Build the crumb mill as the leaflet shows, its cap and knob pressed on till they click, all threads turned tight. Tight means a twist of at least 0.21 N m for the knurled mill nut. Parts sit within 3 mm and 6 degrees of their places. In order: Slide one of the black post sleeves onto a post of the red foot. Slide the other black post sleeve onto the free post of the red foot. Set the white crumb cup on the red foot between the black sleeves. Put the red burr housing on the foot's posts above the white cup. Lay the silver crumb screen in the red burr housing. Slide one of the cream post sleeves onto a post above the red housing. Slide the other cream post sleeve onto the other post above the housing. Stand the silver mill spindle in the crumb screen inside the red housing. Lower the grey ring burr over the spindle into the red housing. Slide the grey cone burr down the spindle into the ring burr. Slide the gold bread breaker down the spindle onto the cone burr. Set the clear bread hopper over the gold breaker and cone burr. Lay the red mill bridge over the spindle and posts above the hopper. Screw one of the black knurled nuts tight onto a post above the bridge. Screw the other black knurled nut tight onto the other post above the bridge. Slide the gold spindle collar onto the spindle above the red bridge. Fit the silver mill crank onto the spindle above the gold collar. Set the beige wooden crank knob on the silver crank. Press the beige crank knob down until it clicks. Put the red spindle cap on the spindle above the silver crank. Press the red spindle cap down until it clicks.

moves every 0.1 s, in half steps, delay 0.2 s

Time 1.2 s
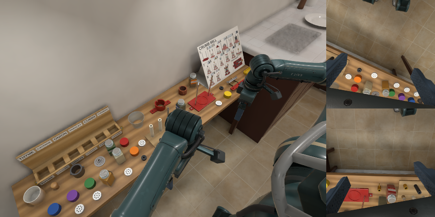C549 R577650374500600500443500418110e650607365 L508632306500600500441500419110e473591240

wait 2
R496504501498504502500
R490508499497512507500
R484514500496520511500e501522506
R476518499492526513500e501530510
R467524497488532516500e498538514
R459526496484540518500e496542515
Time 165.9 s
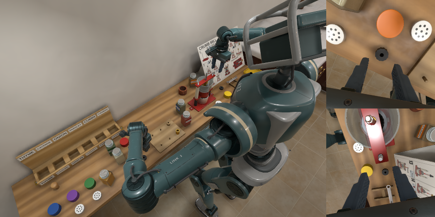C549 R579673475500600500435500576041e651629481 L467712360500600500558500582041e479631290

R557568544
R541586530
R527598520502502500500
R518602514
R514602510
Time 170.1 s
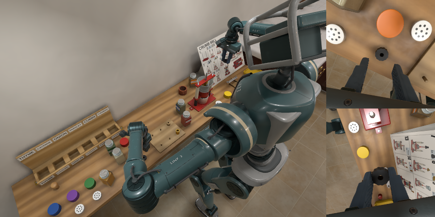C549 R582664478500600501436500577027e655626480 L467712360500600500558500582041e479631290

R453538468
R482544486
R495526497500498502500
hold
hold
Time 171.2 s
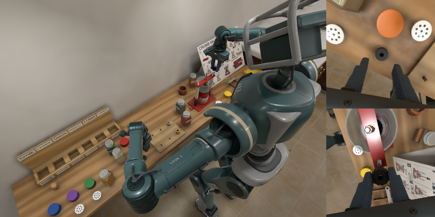C549 R568672468500600501435499576027e641629483 L467712360500600500558500582041e479631290

hold
hold
hold
R500504502
R500508502
R500512500
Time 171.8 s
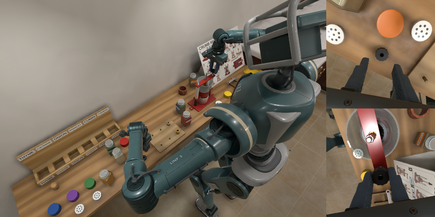C549 R567673468500600501435499576027e640630483 L467712360500600500558500582041e479631290

R500510500
R500510500
R500510500
hold
hold
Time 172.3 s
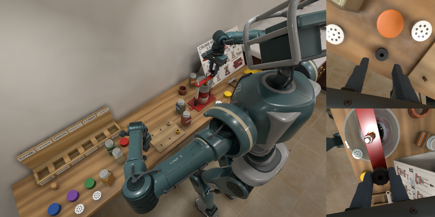C549 R567676468500600501435499576027e641631483 L467712360500600500558500582041e479631290

hold
R500500500500454500500e500494500
R500500500500408500500
R500500500500386500500
R500500500500392500500
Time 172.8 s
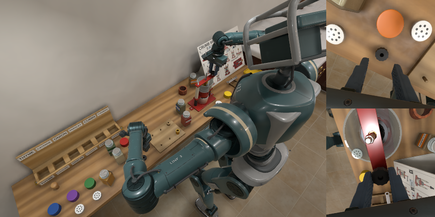C549 R567676468500600501415499553027e641631483 L467712360500600500558500582041e479631290

R500506500500430500500
R500512500500480500500
R500512500500542500500
R502506500500588500500
R502506500500612500500e502496500
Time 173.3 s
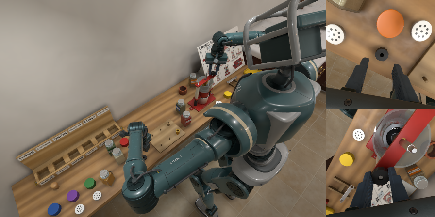C549 R567677468499600500400499508027e641632483 L467712360500600500558500582041e479631290

R500506500500618500500
R500506500500620500500
R500506500498620500500
R500506500498620500500
R500506502500618500500
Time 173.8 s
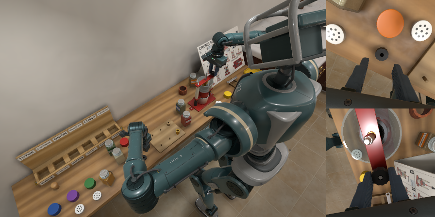C549 R567677468500600501462499592027e641631483 L467712360500600500558500581041e479631290

R500506502500618500500e500496500
R500506502500620500500
R500506502500620500500
R500506502498620500500
R500504502498620500500
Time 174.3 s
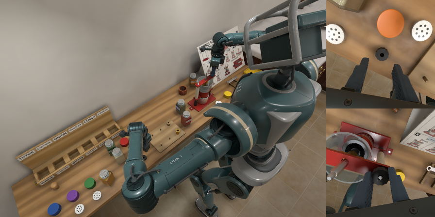C549 R567678467500600501560500580027e641631483 L467712360500600500558500582041e479631290

R501504504500620500500
R501504504500618500500e500496500
R501504504500618500500
R501504504500620500500
R503504504500612500500
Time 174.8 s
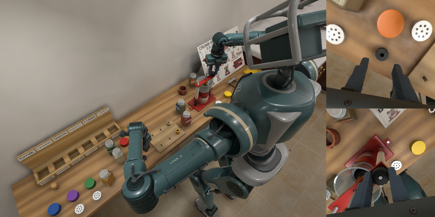C549 R567678467500600500599500488026e641631483 L467712360500600500558500582041e479631290

R503504504500574500500
hold
hold
hold
R503504504500502500510
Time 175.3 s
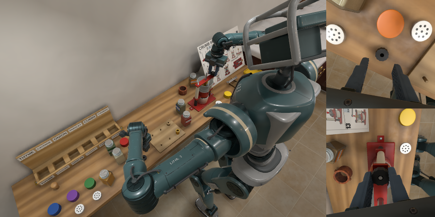C549 R567678467499600501580501440026e641632483 L467712360500600500558500582041e479631290

R503504504500502500508
hold
hold
R500500498500476500500
R500500500500432500500
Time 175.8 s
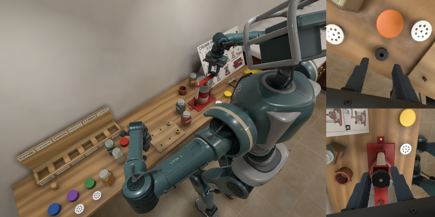C549 R567678468499600500579501439034e641632483 L467712360500600500558500581041e479631290

R500500500500398500500e500494500
R500500500500386500500
R500500500500382500500
R500500500502382500500
R500500500502384500500
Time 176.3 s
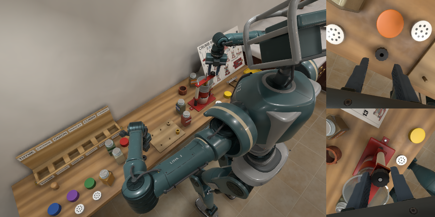C549 R568678468500600500600500507034e641631483 L467712360500600500558500581041e479631290

R500500500500384500500
R500500500500384500500
R500500500500384500500e500496500
R500500500500382500500
R500500500500382500500
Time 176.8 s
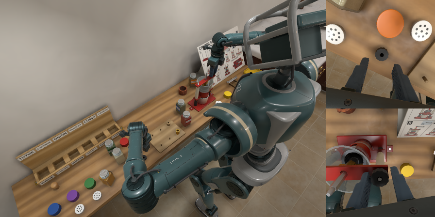C549 R568678468500600501534500594034e641632483 L467712360500600500558500581041e479631290

R500500500500384500500
R500500500500384500500
R500500500500384500500
R500500500500384500500e498492500
R500500500500384500500
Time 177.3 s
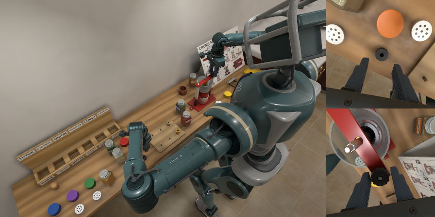C549 R567678468500600500436500577034e641632483 L467712360500600500558500582041e479631290

R500500500500384500500
R500500500500382500500
R500500500500382500500
R500500500500384500500
R500500500500384500500
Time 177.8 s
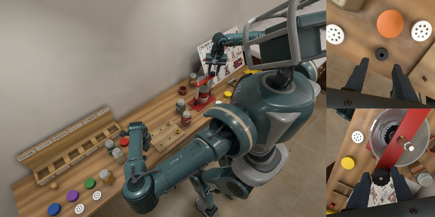C549 R567678468500600500402500482034e641632483 L467712360500600500558500582041e479631289

R500500500500408500500
R500500500500452500500e500494500
hold
hold
R500502500500502500481
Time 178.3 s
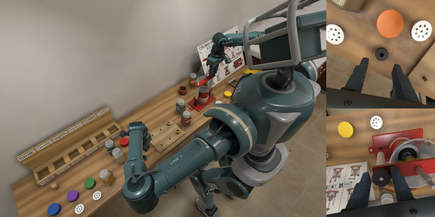C549 R567678468500600500431500428034e641631483 L467712360500600500558500581041e479631290

hold
R500500500500500500500
hold
R502500502500524500500
R502500502500570500500
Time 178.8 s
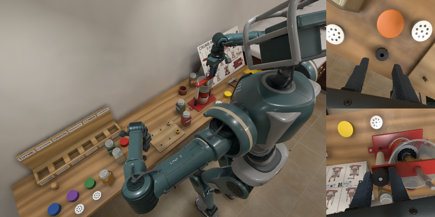C549 R567678468500600500430500428027e641632483 L467712360500600500558500582041e479631290

R502500502500604500500
R502500502500616500500
R502500502500618500500
R502500502500618500500e500492500
R502500502500618500500
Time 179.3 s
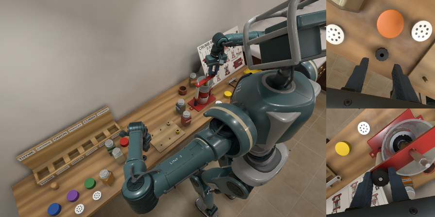C549 R567678468499600501400500492027e641632483 L467712360500600500558500582041e479631290

R502500502500620500500
R502500502500620500500
R502500502498618500500
R502500502498618500500
R502498502500618500500
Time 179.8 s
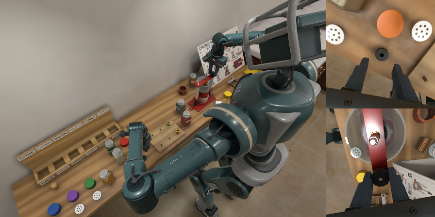C549 R567678468500600501452499588027e641632483 L467712360500600500558500582041e479631289

R502498502500618498500
R502498502500620500500e500492500
R502498502500620500500
R502498502500618500500
R502498502500618500500
